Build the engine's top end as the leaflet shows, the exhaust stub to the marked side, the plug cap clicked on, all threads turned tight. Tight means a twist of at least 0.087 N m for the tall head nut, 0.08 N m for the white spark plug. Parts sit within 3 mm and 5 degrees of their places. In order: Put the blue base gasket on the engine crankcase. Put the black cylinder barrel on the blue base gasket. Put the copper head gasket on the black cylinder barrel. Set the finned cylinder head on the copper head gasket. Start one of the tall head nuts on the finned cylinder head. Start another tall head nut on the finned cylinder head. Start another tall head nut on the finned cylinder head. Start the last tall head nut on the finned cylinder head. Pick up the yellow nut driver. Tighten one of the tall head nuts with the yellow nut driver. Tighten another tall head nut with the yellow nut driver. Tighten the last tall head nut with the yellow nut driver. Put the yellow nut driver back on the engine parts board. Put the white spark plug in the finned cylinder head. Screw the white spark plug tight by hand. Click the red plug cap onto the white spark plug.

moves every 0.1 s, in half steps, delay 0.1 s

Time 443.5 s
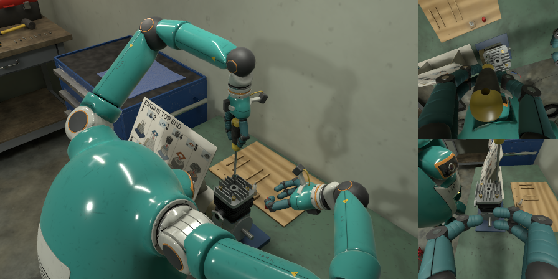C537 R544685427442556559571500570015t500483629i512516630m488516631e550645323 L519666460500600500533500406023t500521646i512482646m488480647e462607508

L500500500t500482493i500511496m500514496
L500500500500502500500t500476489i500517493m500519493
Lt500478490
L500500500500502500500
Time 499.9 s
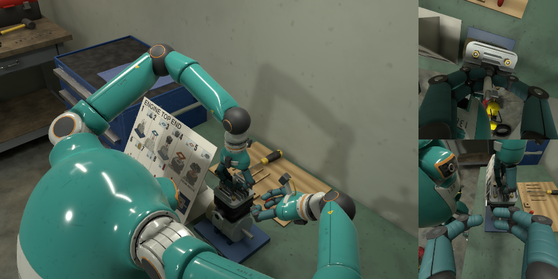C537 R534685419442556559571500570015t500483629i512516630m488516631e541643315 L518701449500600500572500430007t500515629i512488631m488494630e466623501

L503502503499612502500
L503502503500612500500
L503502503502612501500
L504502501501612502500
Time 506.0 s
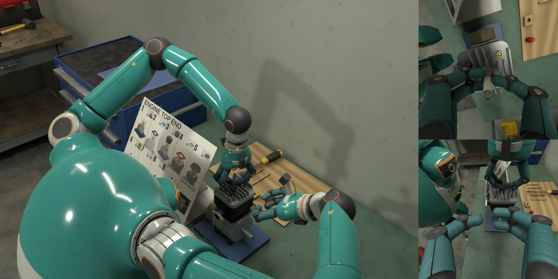C537 R534685419442556559571500570015t500483629i512516630m488516631e540643315 L518702449500600500596500527007t500514629i512487631m488493630e465616495

L501502502501614502500
L501502504501612502500
L501502504500612500500
L501502504500612500500
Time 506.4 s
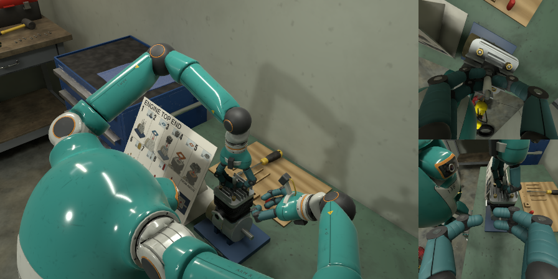C537 R534685419442556559571500570015t500483629i512516630m488516631e540643315 L518702449500600500585500447007t500514629i512488631m488494630e466623500

L503502505502612501500e505524512
L503502503501612502500
L503502503501612502500
L503502503499612502500
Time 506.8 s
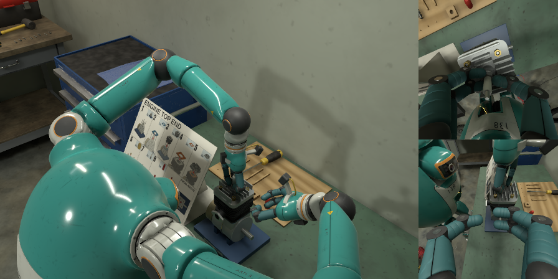C537 R534685419442556559571500570015t500483629i512516630m488516631e541644315 L518702449500600500517500402006t500515629i512488631m488494630e467628503

L503502503499612502500e503522509
L504502501499612502500
L502502501502614501500
L502502501502614501500
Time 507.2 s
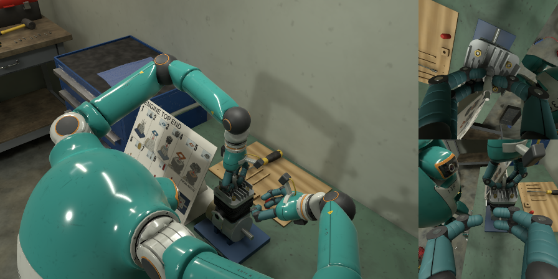C537 R534685419442556559571500570015t500483629i512516630m488516631e541644315 L518702450500600500439500421006t500515629i512488631m488494630e468634505

L502502501501612502500
L502502501501612504500
L502504501501612504500e503516503
L500504500501612502500
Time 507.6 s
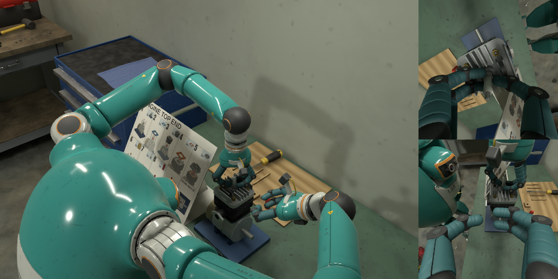C537 R534685419442556559571500570015t500483629i512516630m488516631e541644315 L518702450500600500400500492006t500515629i512488630m488494630e469639507

L500502500501614502500
L500504500501606502500
L500504500501566502500
L498502499499526502500
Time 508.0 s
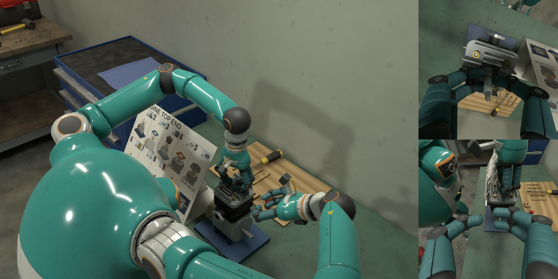C537 R534685419442556559571500570015t500483629i512516630m488516631e541644315 L518702450500600500423500564007t500515629i512488630m488494630e470642508

hold
hold
L498502499502498501500t500496498i500505497m500502499
Lt500498499i500502499m500501499
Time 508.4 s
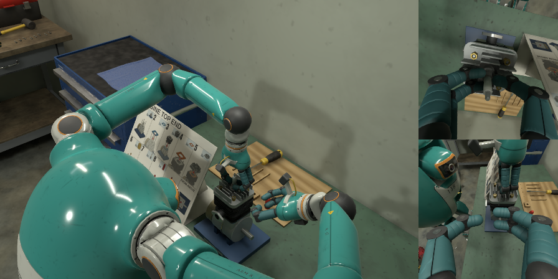C537 R534685419442556559571500570015t500483629i512516630m488516631e541644315 L518701450500600499426500567007t500515629i512488630m488494630e470643508

L498504499500498500500t500501500i500499500m500499500
L498502499500490500500t500502500i500498500m500498500
L498502499500452500500t500504500i500496500m500496500
L499502498501412498500t500505500i500495500m500495500e497482497
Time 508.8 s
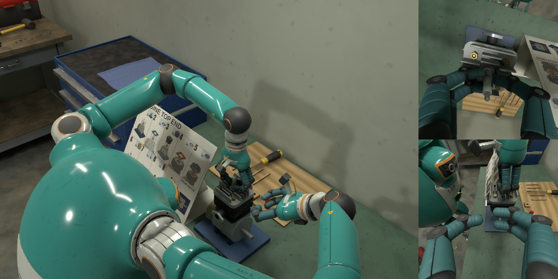C537 R534685419442556559571500570015t500483629i512516630m488516631e541644315 L518702450500600500424500565009t500516629i512487630m488493630e470643508

L501500498499392498500i500494500m500488500
L501498498499388498500i500496501m500490501
L500500500499388498500
L500500500499388498500e495476494
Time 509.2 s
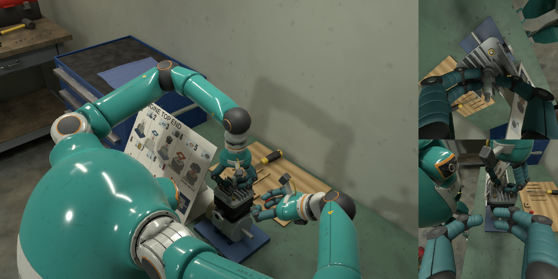C537 R534685419442556559571500570015t500483629i512516630m488516631e541644315 L518702450500600500401500488022t500521629i512481631m488482630e469640507

L500500500499388498500t500500501
L502500501499386498500
L502500499498386499500
L502500499498388499500e497474491
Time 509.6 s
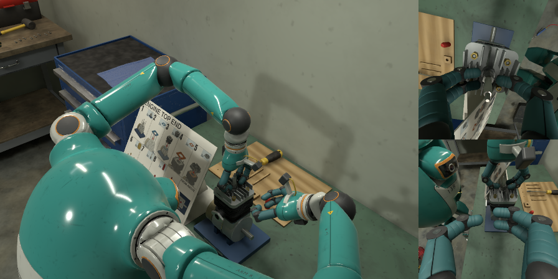C537 R534685419442556559571500570015t500483629i512516630m488516631e541644315 L518702450500600500442500419023t500521629i512481631m488481631e468635506

L501500498499388498500
L500500500501388498500
L502500501499388498500
L502500501499388498500e493472488
